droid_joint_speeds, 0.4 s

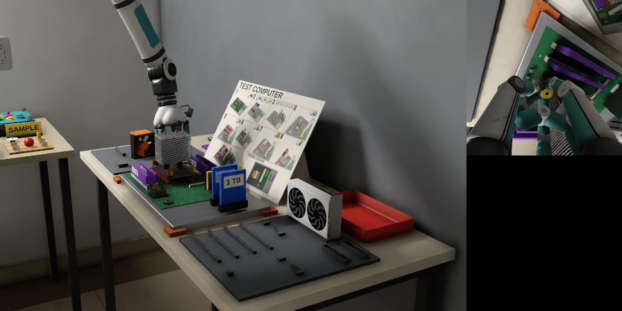R joints 4 66 88 -32 29 150, 614 -101 70, 1 -26 -97, -58 -79 21, 20, tips 0 -16 147, 15 -7 151, -13 -17 93, -11 13 150, -15 -5 147. Torso joints 862. Base. Camera -214 -1485 555, 58 76 -29, 80 -60 0

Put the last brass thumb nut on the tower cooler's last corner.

[0.00, 0.00, 0.00, 0.00, 0.00, 0.00, 0.85, 0.000, 0.000, 0.000, 0.033, -0.012, 0.008, 0.000, 0.000, 0.000, -0.024, 0.026, 0.009, 0.000, 0.000, 0.000, 0.000, 0.000, 0.000, 0.000]
